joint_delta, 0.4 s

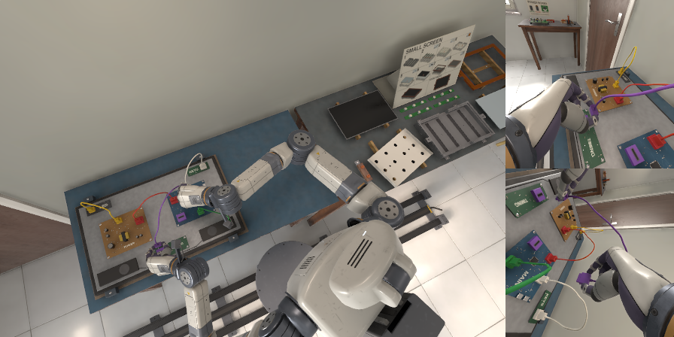R joints 81 5 -79 96 31 -73 11, 587 140 229, 65 -22 -72, 38 92 7, 10, tips 15 30 124, 15 65 125, 7 45 62, -10 42 56, -22 42 51. L joints 9 43 -8 132 6 -91 106, 526 347 146, 63 -22 -75, -37 -93 -4, 10, tips 15 -29 124, 15 -64 125, 7 -45 63, -10 -43 56, -22 -42 51. Torso joints 664. Base. Camera 256 198 1166, 23 -28 -93, -70 -71 4

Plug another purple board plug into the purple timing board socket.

R503442489434467514500490t502520494i503480494m500499501r500501500l500500500 L394500533465468611532490t502480493i503519494m500500500r500501500l500500500 B500500500
